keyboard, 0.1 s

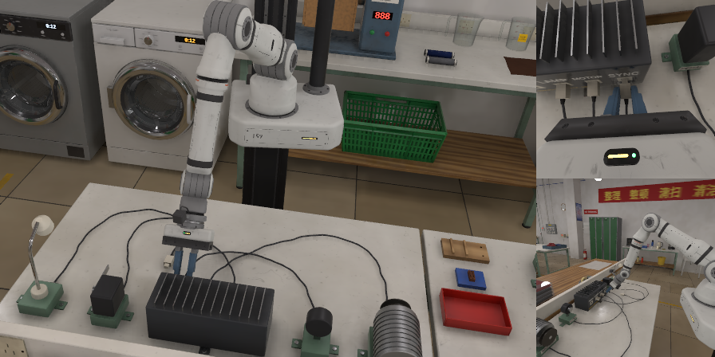R -146 942 946, -9 79 -61, -99 1 16, 19. Camera 998, 3 56 82, 100 -6 0

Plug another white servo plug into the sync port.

> a1 x19
